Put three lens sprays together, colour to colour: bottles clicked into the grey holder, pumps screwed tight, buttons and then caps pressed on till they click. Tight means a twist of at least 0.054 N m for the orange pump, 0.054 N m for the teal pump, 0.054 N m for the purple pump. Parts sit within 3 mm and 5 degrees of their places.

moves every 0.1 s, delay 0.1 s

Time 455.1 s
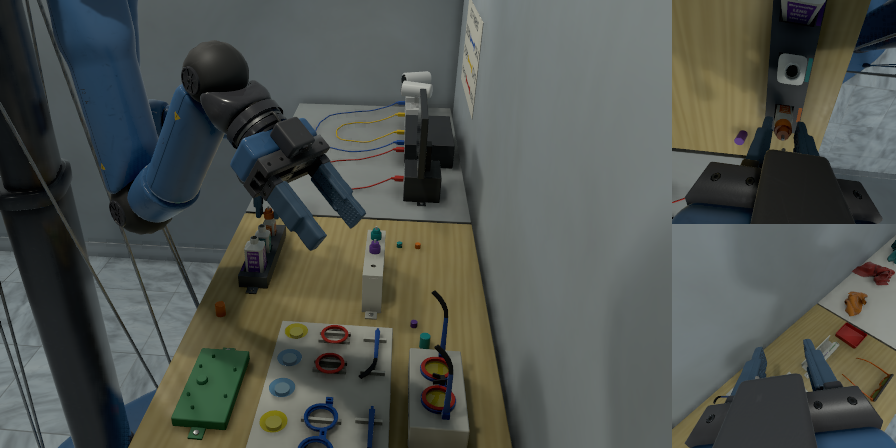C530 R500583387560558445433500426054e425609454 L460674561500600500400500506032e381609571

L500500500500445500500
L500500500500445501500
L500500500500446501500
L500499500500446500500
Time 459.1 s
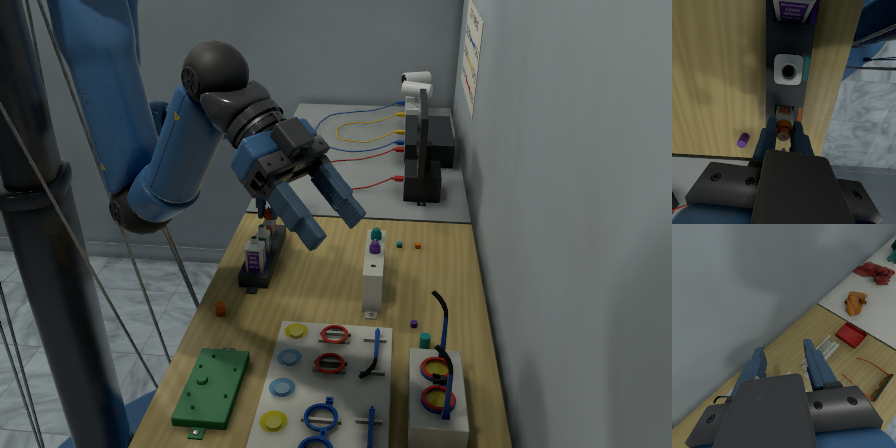C530 R500583387560558445433500426054e425609454 L460674561500600500409500542023e381609571

L500500501500555500500
L499501500500555500500
L499501500500551500500
L499500500500532500500
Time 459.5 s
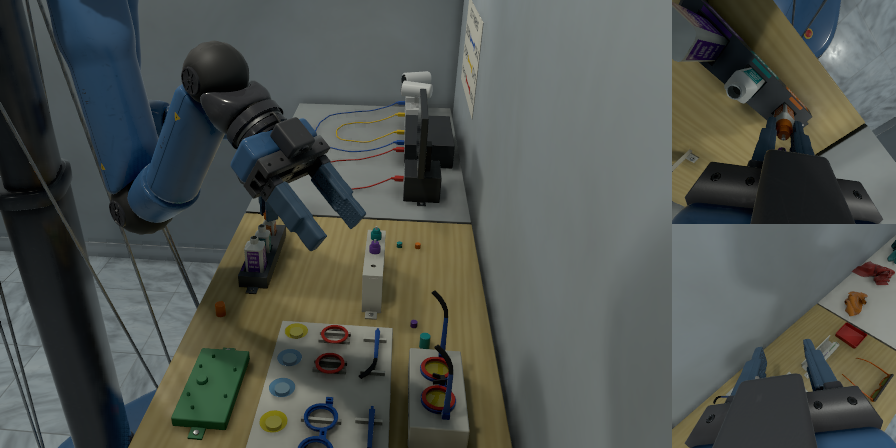C530 R500583386560558445433500426054e425609454 L460674561500600500470500595023e381609571

hold
L500500501500502500500
hold
hold
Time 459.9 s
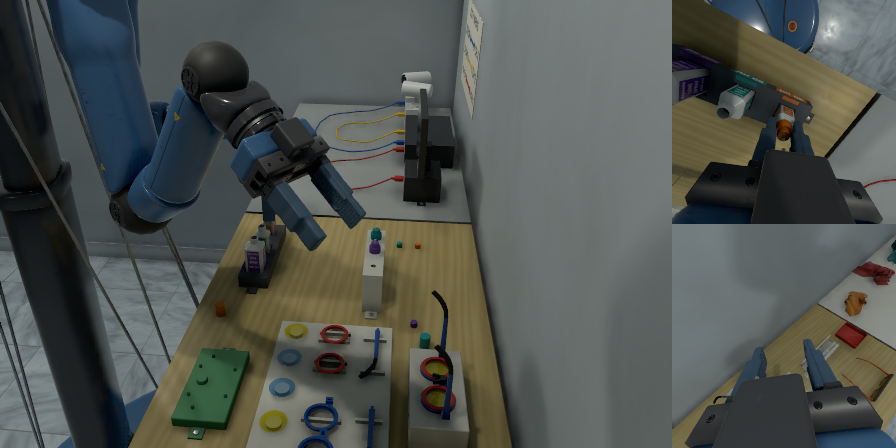C530 R500583386560558445433500426054e425609454 L460674561500600500488500599023e381609571

L500500501500500500511
hold
hold
hold
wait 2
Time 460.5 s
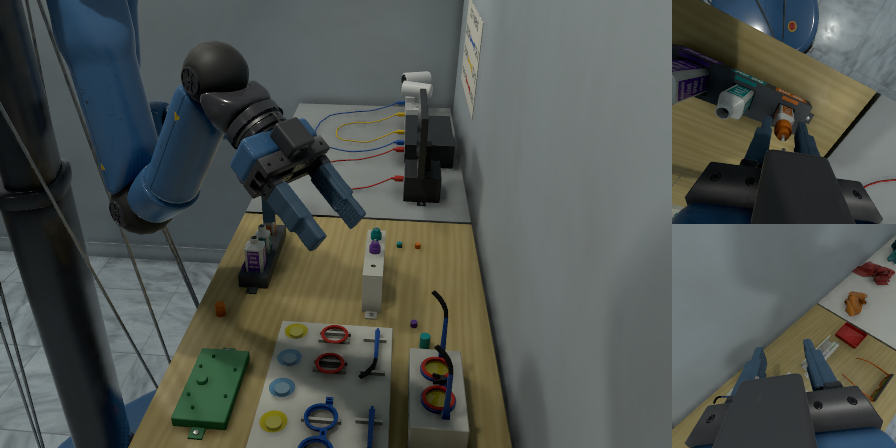C530 R500583387560558445433500426054e425609454 L460675562500600500488500599034e381609571

hold
hold
L500493499
L500487499
L499482500
